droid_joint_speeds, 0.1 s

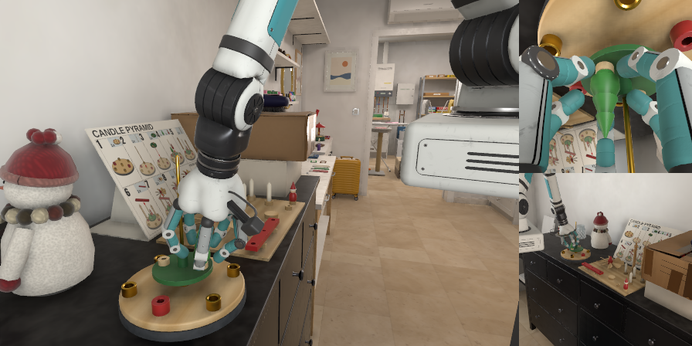R joints -44 33 124 -52 22 75, 444 270 1055, 32 -10 -94, 91 32 27, 42, tips 0 -29 147, 28 -9 147, 17 23 147, -17 24 147, -28 -9 147. Torso joints 899. Base. Camera 113 638 1291, 50 -84 -22, -86 -52 0

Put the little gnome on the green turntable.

[0.00, -0.34, 0.07, 0.46, 0.19, -0.50, 0.73, 0.000, 0.000, 0.000, 0.000, 0.000, 0.000, 0.000, 0.000, 0.000, 0.000, 0.000, 0.000, 0.000, 0.000, 0.000, 0.000, 0.000, 0.000, 0.00]
